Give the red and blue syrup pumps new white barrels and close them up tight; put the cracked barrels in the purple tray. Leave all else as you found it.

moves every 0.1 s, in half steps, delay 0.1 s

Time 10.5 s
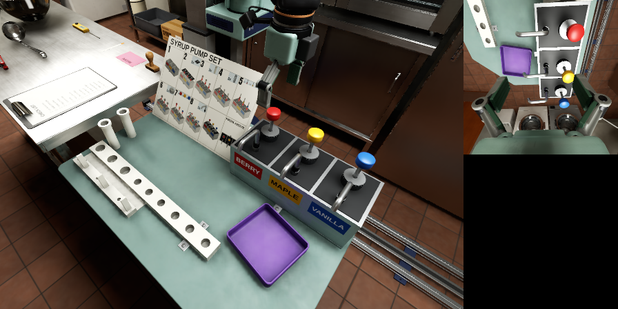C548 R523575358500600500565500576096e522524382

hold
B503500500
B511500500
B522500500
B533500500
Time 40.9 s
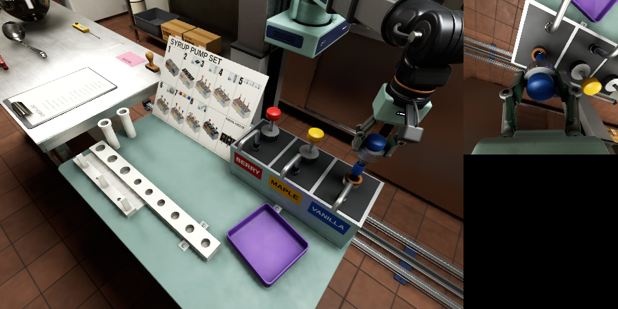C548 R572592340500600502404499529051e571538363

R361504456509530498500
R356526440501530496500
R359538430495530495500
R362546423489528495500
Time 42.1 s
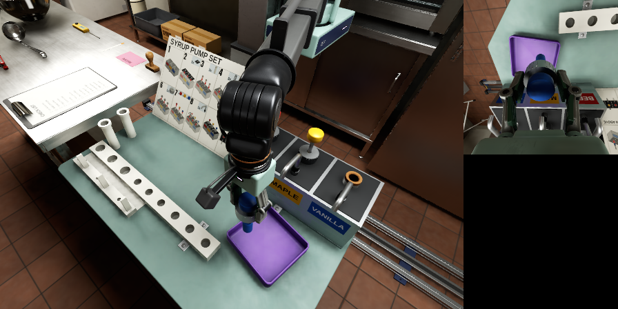C548 R502612312504600495429507570051e506557337

R396584503511518507500
R437578505
R468564505
R491538502
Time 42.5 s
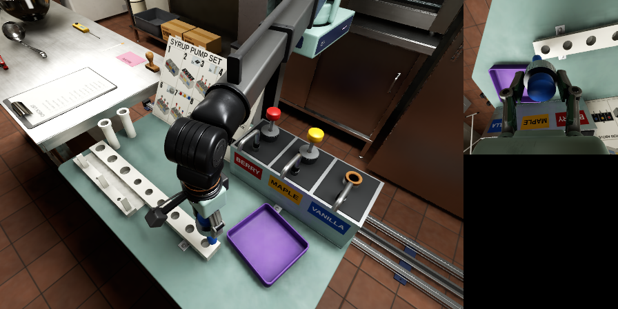C548 R485627311501600500436501577051e495569334

hold
hold
hold
hold
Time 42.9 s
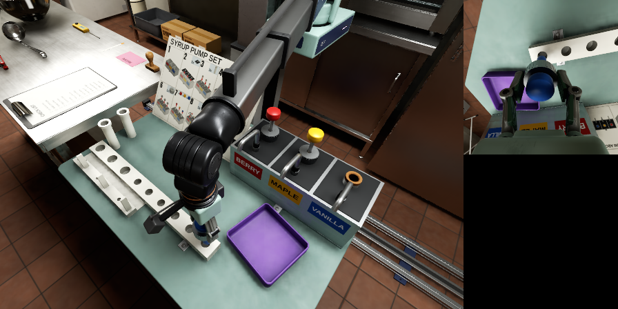C548 R485629311500600500436500577051e495571334

hold
hold
R496506499
R494516499
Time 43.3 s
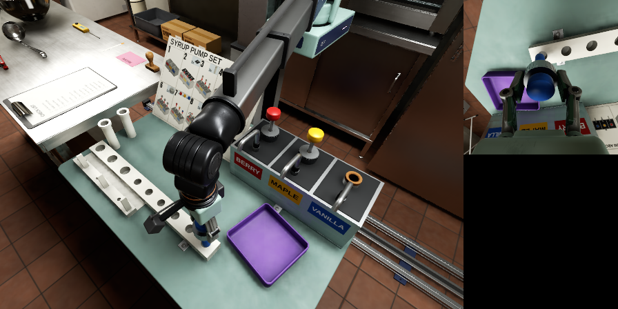C548 R485629311500600500436500577051e495571334

R492528498
R496534499
R498548500
R500564500
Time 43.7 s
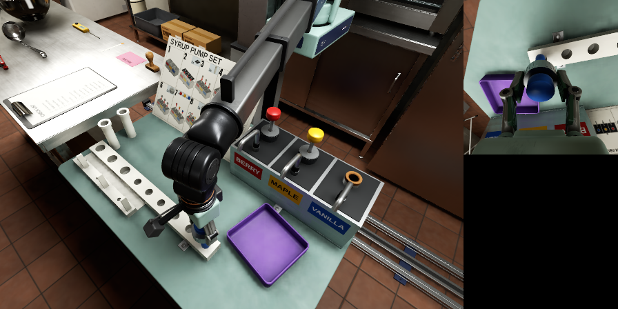C548 R484635311501600500436501577051e494576334

R500574500
R500570500
R500554500
R500538500
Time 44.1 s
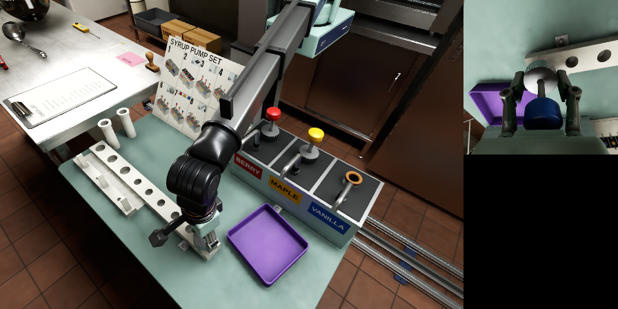C548 R484645311501600500436500577051e494586334

R500530500
R500530498502500500500
hold
hold
R500518498
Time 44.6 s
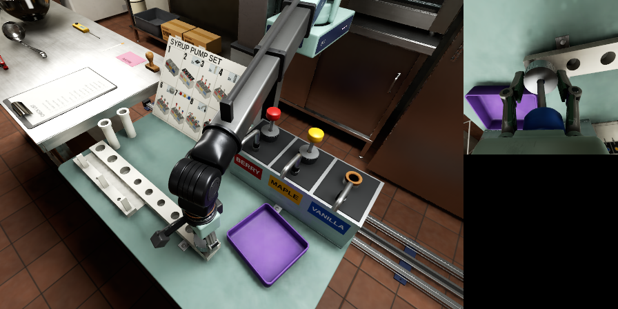C548 R484646311500600499436501577051e494586334

R500502498
R500480498
R500456500
R501432502
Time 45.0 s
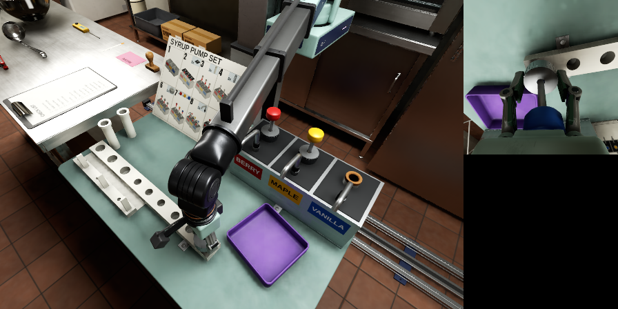C548 R484642311500600500436500577051e494584334

R501420504
R501432504
R501446502
R501468502
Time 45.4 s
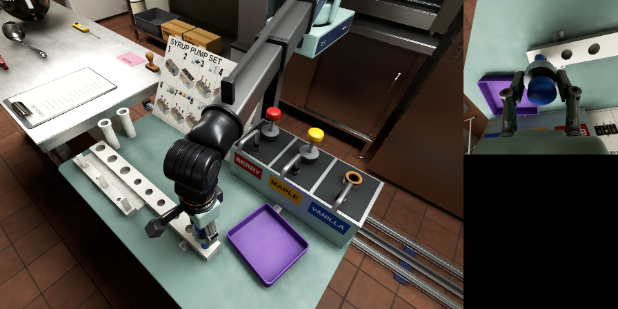C548 R484632312500600500436500577051e495573335

hold
hold
hold
hold
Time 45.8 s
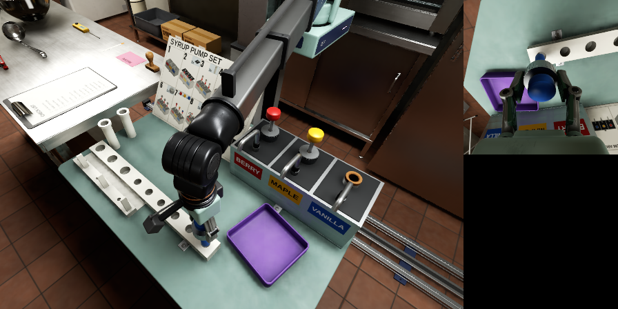C548 R484630312500600500436500577051e495572335

hold
hold
hold
hold
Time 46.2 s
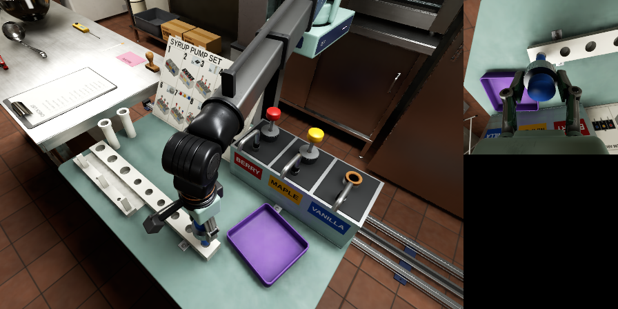C548 R484630312500600500436500577051e495572335

hold
hold
R500508502
R498516501
R498526501
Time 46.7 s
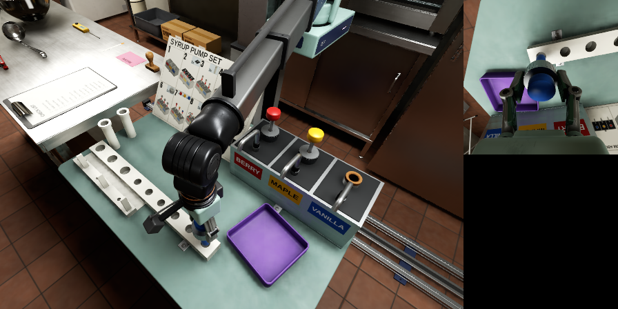C548 R484631312500600500436500577051e495573335

R498532501
R500546500
R500560500
R500570500
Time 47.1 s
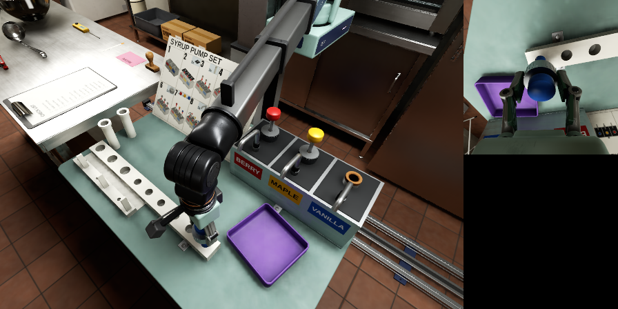C548 R484638312500600500436500577051e494579335

R500566500
R502554500
R502538500
R500520500
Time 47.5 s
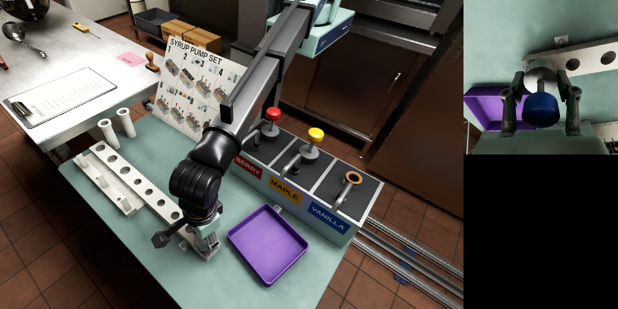C548 R484648312500600500436500577051e495588335

R500510500
hold
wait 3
R500502500500500500511
hold
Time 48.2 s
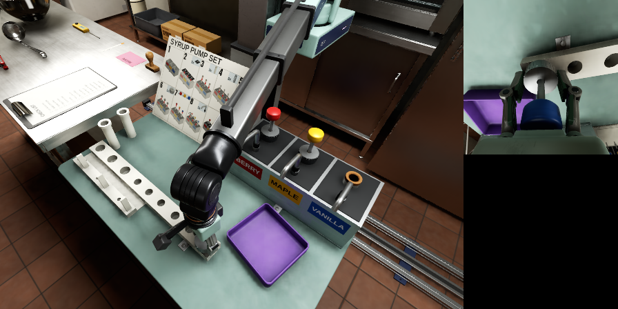C548 R484649312500600500436500577051e495589335

hold
hold
hold
hold
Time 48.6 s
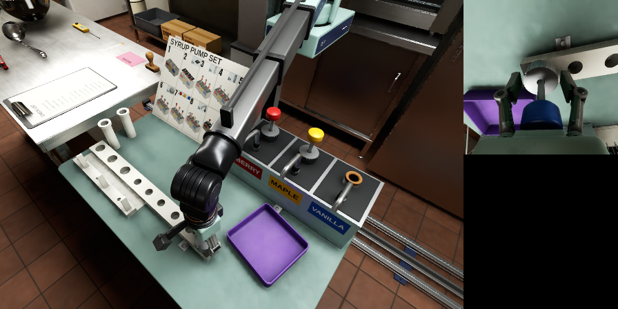C548 R484650312500600500436500577062e495589335

R500490500
R500472500
R500442500
R500410500
R500384500
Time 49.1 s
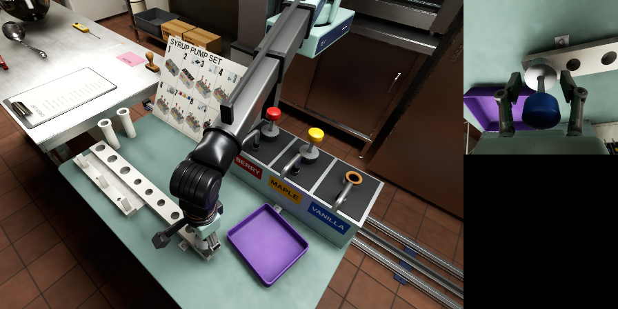C548 R484642312500600500436500577062e495582335

R503370503
R517366506498502508492
R542368512493506519500
R575378522488508532500
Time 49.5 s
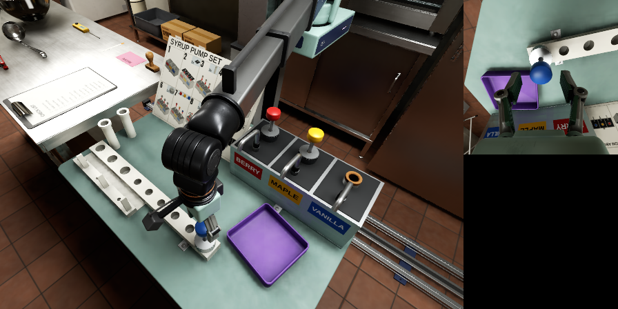C548 R485622313498600499436499577056e499563337

R602396531484512541500
R620416538480512549500
R631434538476514554500
R638444540476514558500
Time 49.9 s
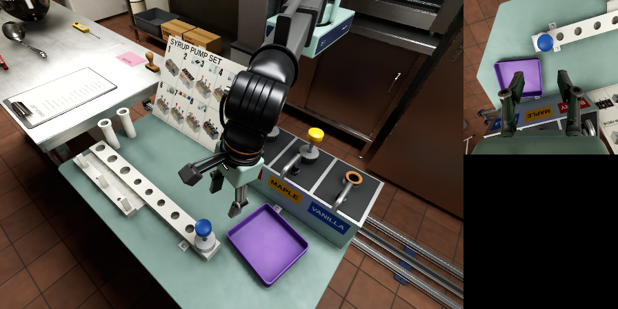C548 R502605318474596490442493581054e529551349

R642454541473514559500
R644462543471514559500
R646470544469512558500
R648478544467512558500
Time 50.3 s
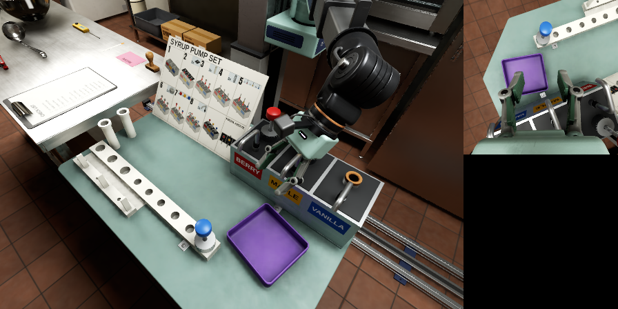C548 R526597325443579480453488587054e566555363

R648484542467510560500
R650492543465510559500
R648502542465508559500
R644520543466506555500
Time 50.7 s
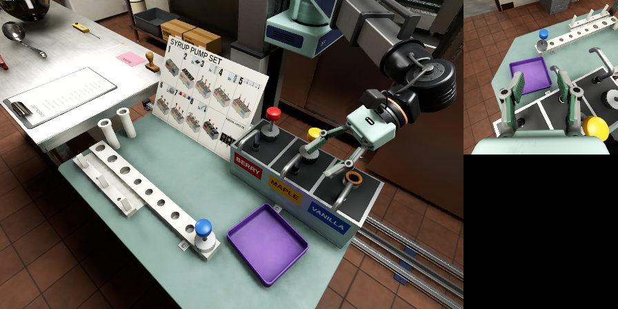C548 R551595333419550471462492592054e599568376

R636544540469504552500
R611570533473504543500
R577592523480502530500
R540594512
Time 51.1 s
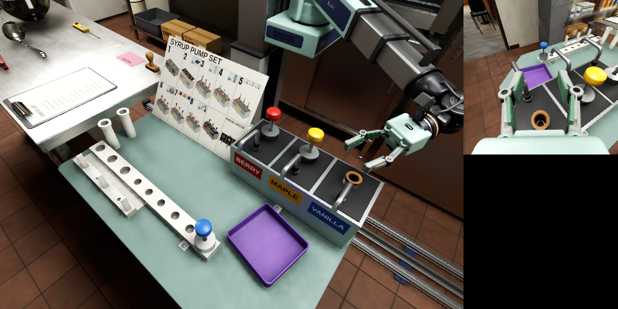C548 R573603340408519467466499594054e620590383

R515580506
R504554501
R502530500500500500500
hold
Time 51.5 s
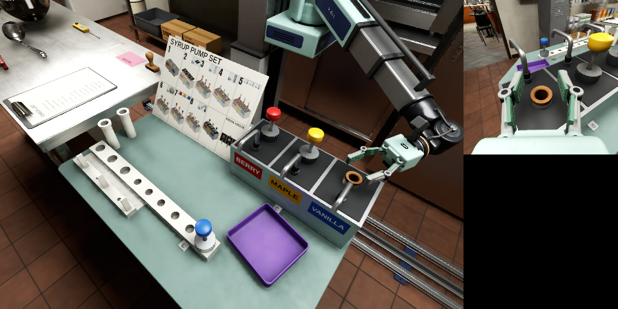C548 R576615341407514466466500594054e622601383

hold
hold
R500508500
R500518500
R500526500
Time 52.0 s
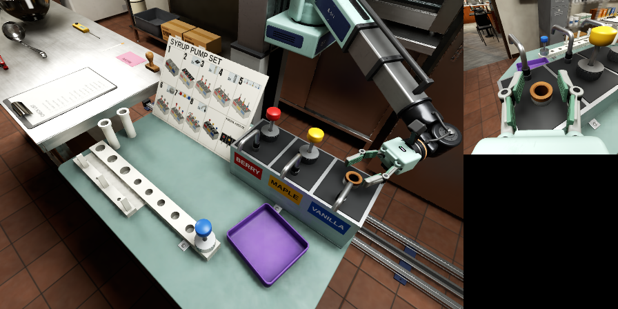C548 R576617341407514466466500594054e622603383

R500526500
hold
hold
R500502500
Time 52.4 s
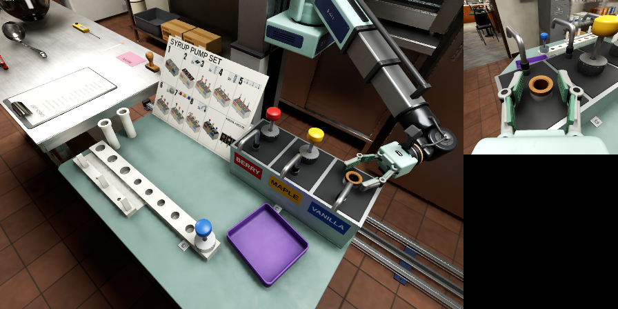C548 R576621341407514466466500594054e622606383

R500500500500502500473
hold
hold
hold
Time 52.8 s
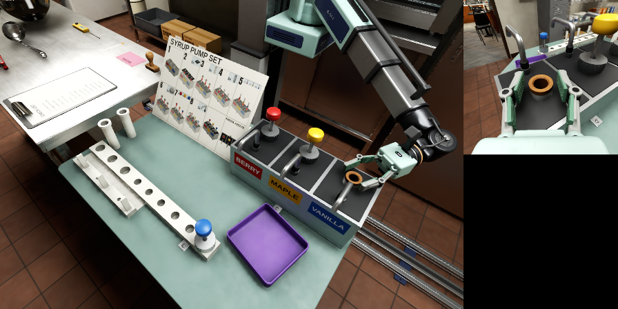C548 R576621341407514467467500594038e623606383

hold
hold
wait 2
R500482500
R500458500
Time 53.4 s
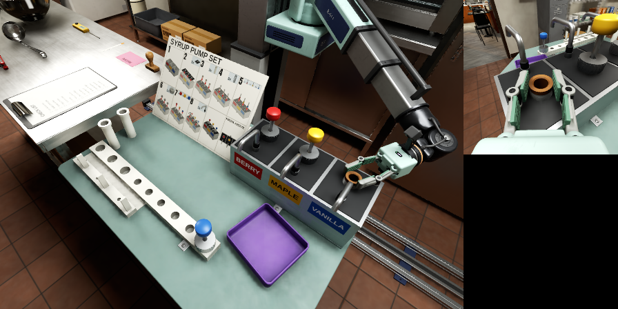C548 R576620341407514467467500594037e623605383

R500422500
R500396500
R500378500
R498376500
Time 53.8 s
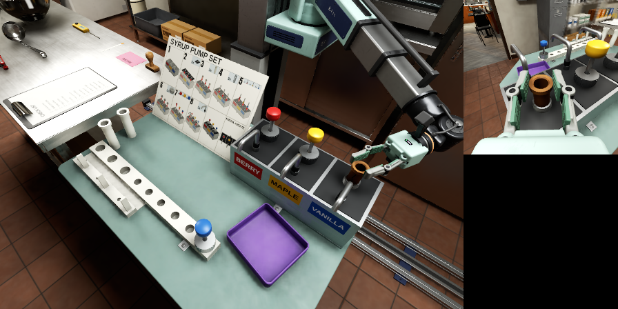C548 R576602341407515467467500594037e622592383

R498392501495500497500
R494416501487502486500
R487446503469512466500
R476470504452522445500
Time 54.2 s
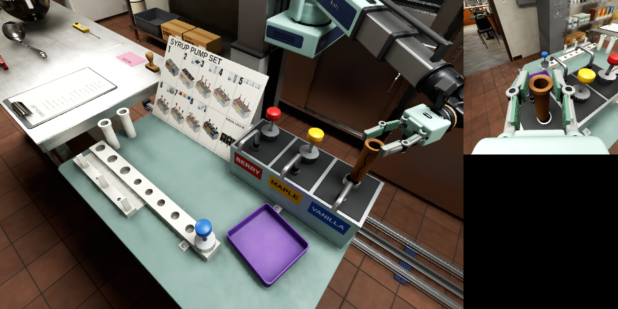C548 R576589341407519467469509595037e621576384

R467486508439536429500
R462494511435548422500
R462494513437560423500
R461494515440568426500
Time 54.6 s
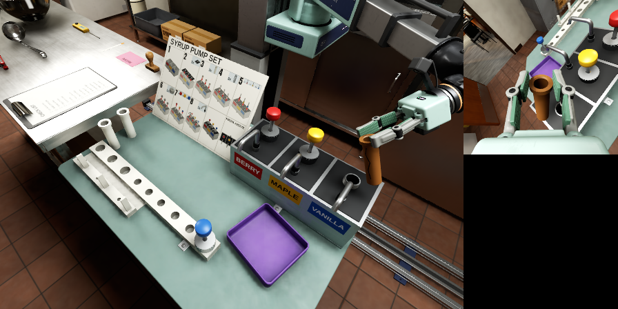C548 R570588343415548478505549587037e612560380

R461494515447578431500
R461496517452586435500
R461498515459592439500
R464502512464598444500
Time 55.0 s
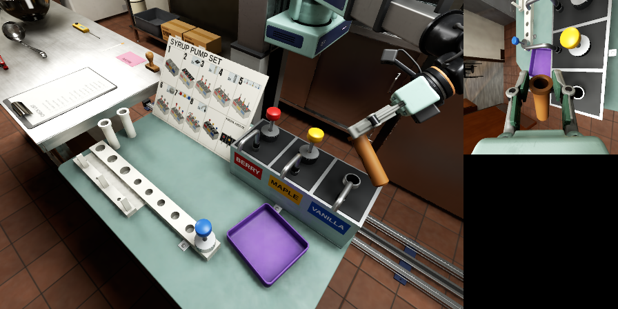C548 R563587345434575496562557555037e598547372

R467510508469602449500
R472520504474606455500
R478536497479608458500
R486552490483610461500
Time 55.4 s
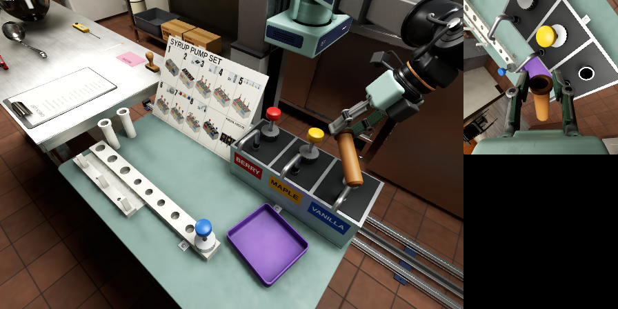C548 R558590346462591515592539498037e580541363

R491576485488604464500
R498592483491592469500
R501588486495566478500
R502572490497540489500
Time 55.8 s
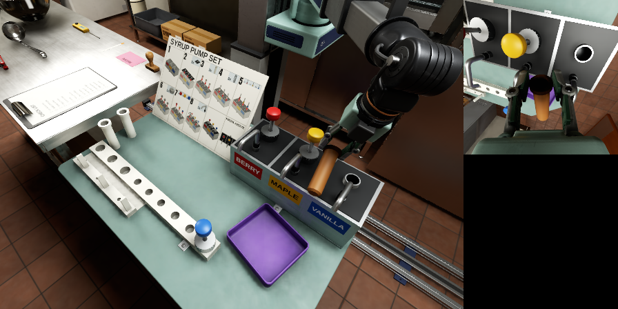C548 R557604344491597523582520447037e565550356

R501542496
hold
R500506500
R500500500
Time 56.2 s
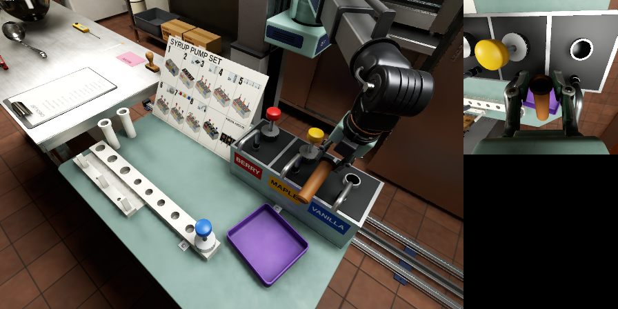C548 R557609343494597523578519441037e563555355

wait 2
R502506500492500506500
R501514502482500514500
R503526505469500525500
R504532507458500535500
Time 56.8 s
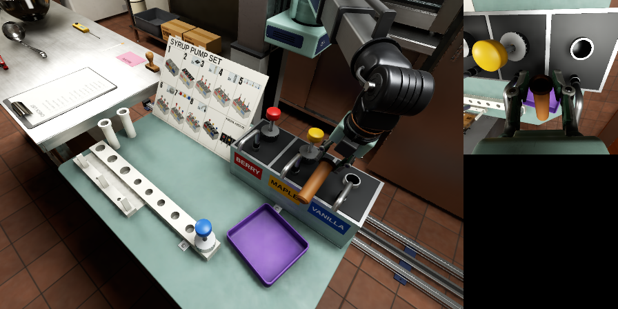C548 R558611343490598517577519440037e567556360

R504534507453500542500
R507532506450500545500
R505528505450500545500
R507524506448500545500
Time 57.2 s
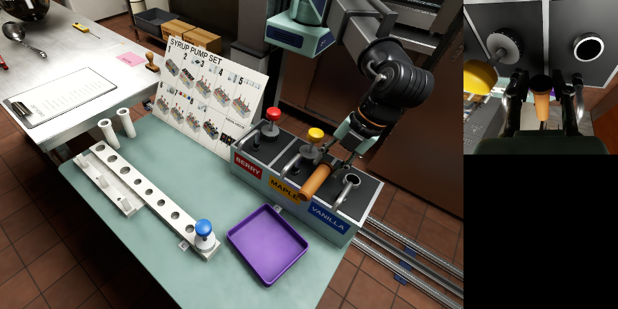C548 R558616344467594491573519434037e579564376

R507522506448500543500
R507516506448498543500
R505512505456498537500
R505508503466498529500
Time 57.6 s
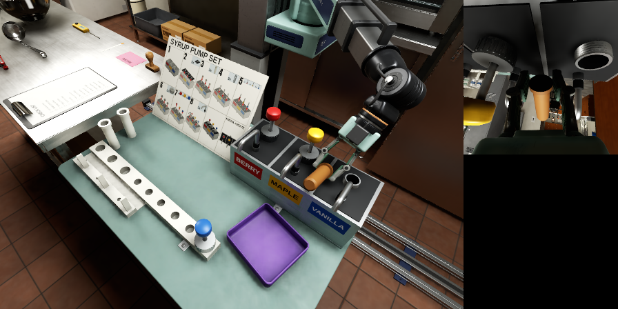C548 R559620345445576465568517429037e590576391

R503504503479498518500
hold
hold
hold
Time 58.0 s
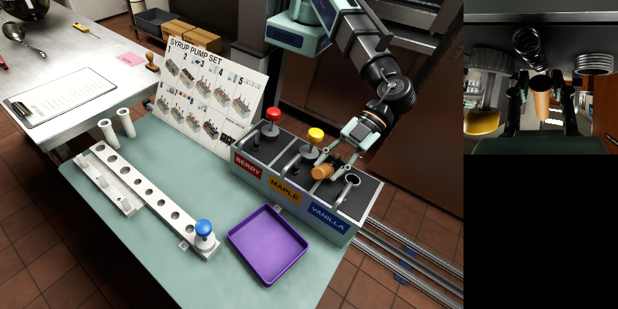C548 R560621346439565456567515428037e592580396

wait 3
R498500500
hold
hold
R498484500503502497500
R498464500508502494500
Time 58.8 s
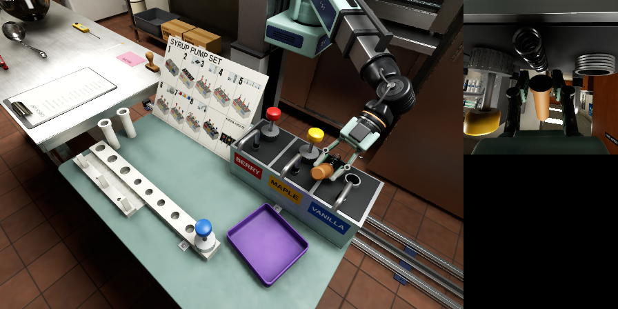C548 R559621346439566456567515428037e592580395

R495436497515500487500
R494416492523498481500
R484414482534488479500
R472426471541474483500
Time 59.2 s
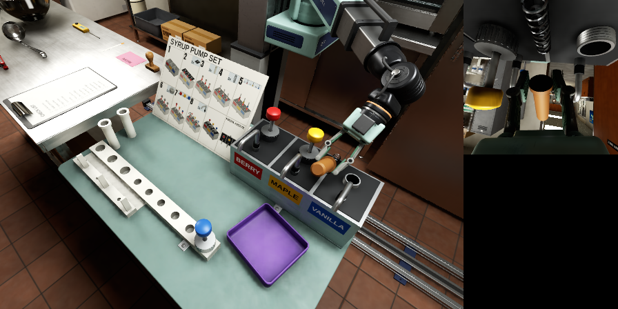C548 R559610345444574463569516429037e588565390

R452452453549448492500
R437472439552426496500
R430490431553408501500
R429502429553400503500
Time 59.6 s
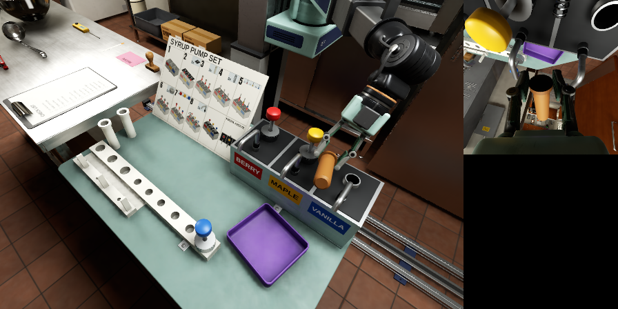C548 R551602337458586471587529460037e573554376

R433512430549396504500
R437516431547396503500
R442522434543394502500
R445526437539392501500
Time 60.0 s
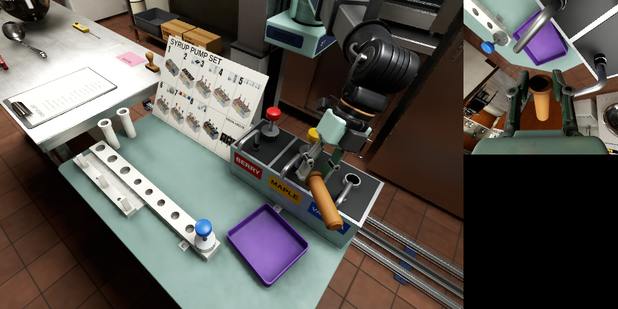C548 R540604325473593477591533524037e557552361

R451532441537390499500
R452536443533390498500
R456540446532390495500
R457546448528390495500
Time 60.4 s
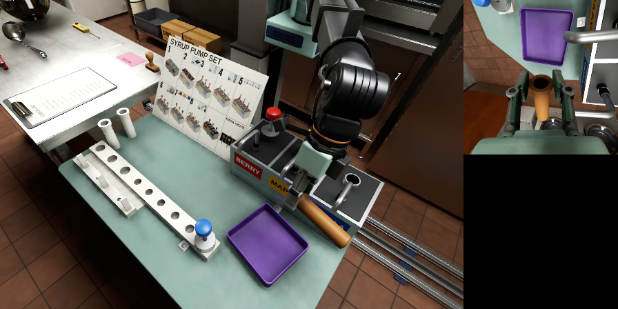C548 R531609315486598484558521579037e543555346

R459552449527388492500
R460562451523388489500
R462572454522388487500
R463584456518390484500
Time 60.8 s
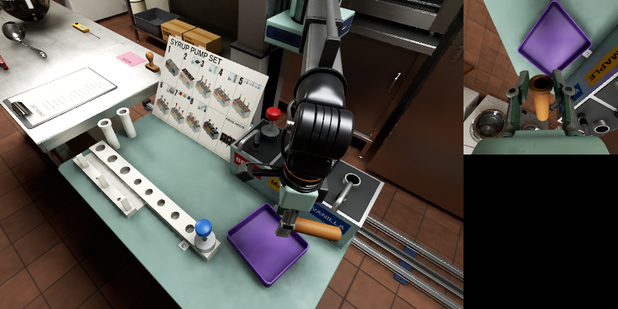C548 R524620305499600496490504599037e531563332

R466598463514400485500
R471608468510414486500
R482596479507442489500
R488574489503468495500
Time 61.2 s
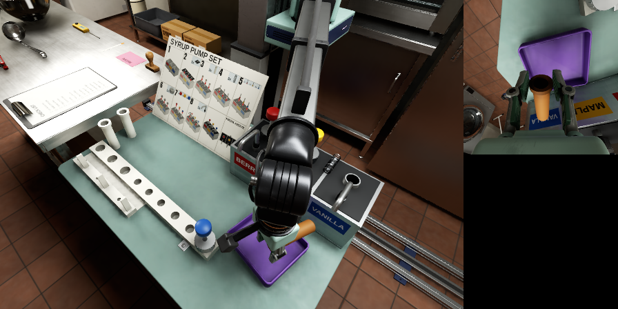C548 R519635300506600504445500584037e522578321

R497542497500486498500
R498518500
hold
hold
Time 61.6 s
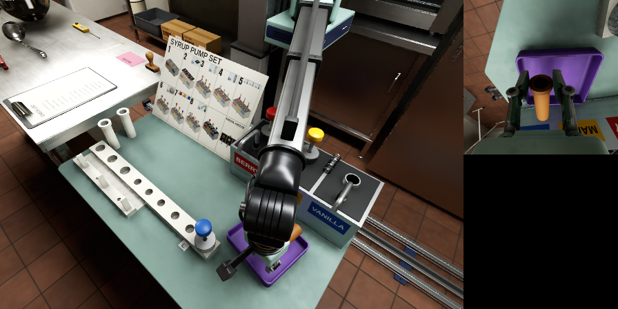C548 R518642299508600506437500578037e521583320

hold
R500516502
R500532502
R499550504
R500554502
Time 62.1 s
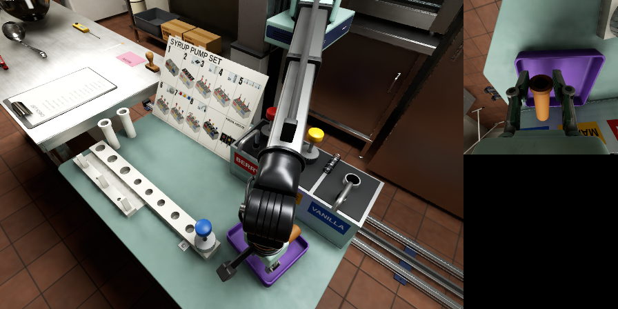C548 R518645299508600506437500578037e521587320

R500548502
R500538500
R500524500
R500510500500500500510
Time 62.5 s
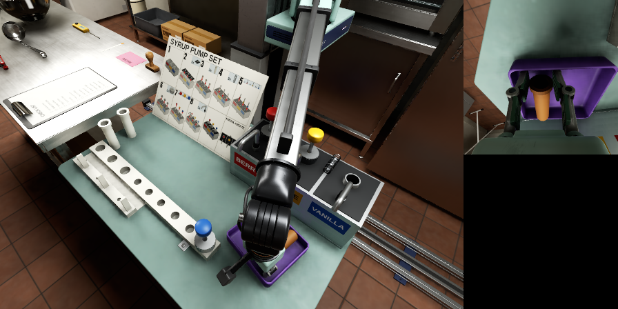C548 R518653299508600506437500578037e521593320

R500502500500500500509
R500500500
hold
hold
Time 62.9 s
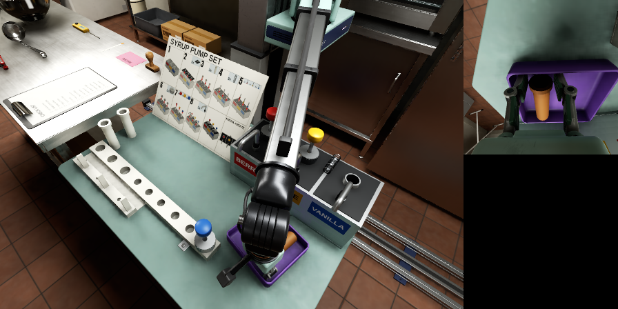C548 R518654299507600506437500578046e521594320

hold
hold
hold
R500482500
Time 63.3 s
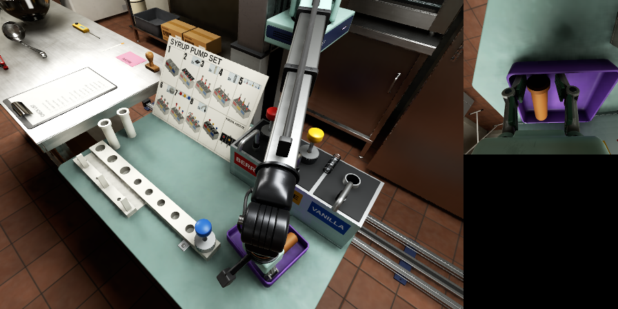C548 R518654299508600506437500578046e521594320

R500462500
R500436500
R497424503
R486430517
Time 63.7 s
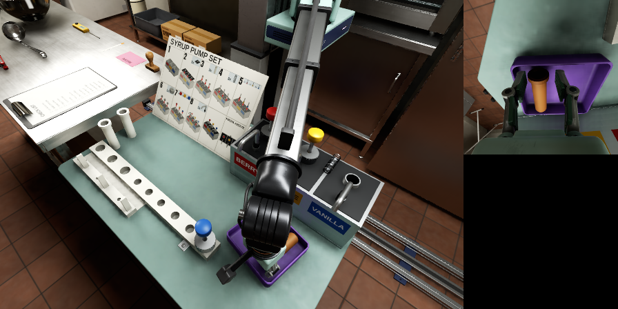C548 R518646299507600506437500578046e521586320

R466444537500504500512
R440458568500508500500
R417466593501512502500
R403470610501512502500
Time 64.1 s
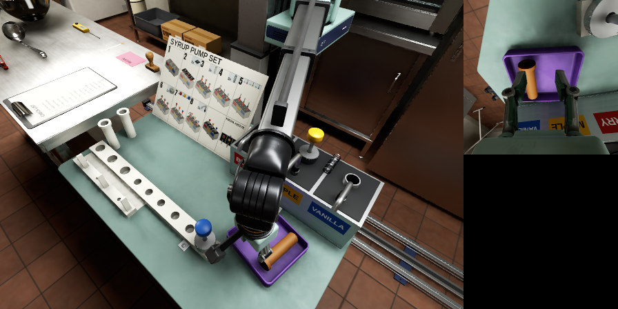C548 R510637309507600505440500580058e514579329

R397472617500514502500
R395476618500514502500
R392476620500514502500
R393478618499514504500
